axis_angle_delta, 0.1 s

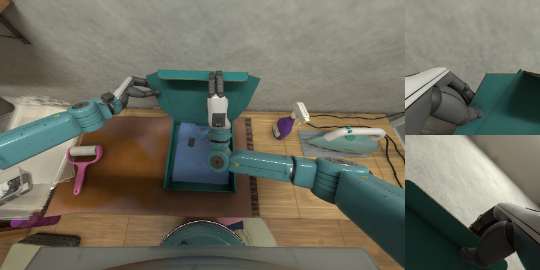R 614 -32 380, 100 1 1, -1 0 100, 17, tips 15 32 124, 22 65 126, 5 64 126. L 659 162 289, 24 -87 -42, -97 -26 -1, 0, tips 14 -41 124, 22 -52 124, 3 -54 126. Base. Head 0 65. Camera 284 0 726, 42 0 -91, 0 -100 0

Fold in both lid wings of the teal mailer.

right position: 0.0 0.0 -0.2; rotation: -0.08 0.99 -0.13 0.2; gripper: 1.3; thumb: 0.0 0.0 0.0; index: -0.1 -0.3 0.0; middle: 0.0 -0.7 -0.2
left position: 0.0 0.0 0.0; rotation: -0.37 0.83 0.42 0.3; thumb: 0.9 -3.4 -1.8; index: -0.3 1.9 -1.0; middle: 0.3 1.6 -0.9
base: 0.0 0.0 0.0
head: 0.1 0.0
